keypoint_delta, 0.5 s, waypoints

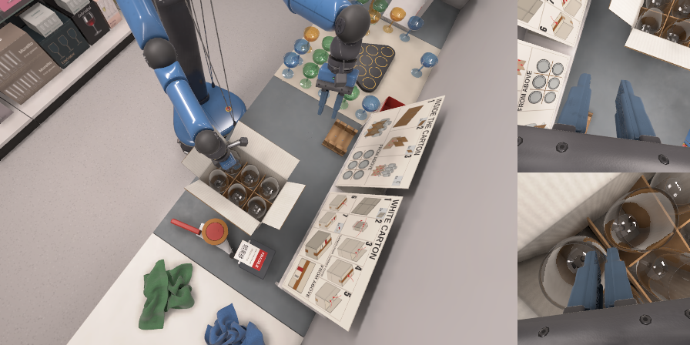R -23 886 331, 36 93 5, 48 -14 -86, 10. L 247 601 398, 2 90 -43, -90 21 39, 30. Base. Camera 1105, 7 94 32, 100 -7 0

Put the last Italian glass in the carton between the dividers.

R500514500504499492495502509 L500500500 B500500500
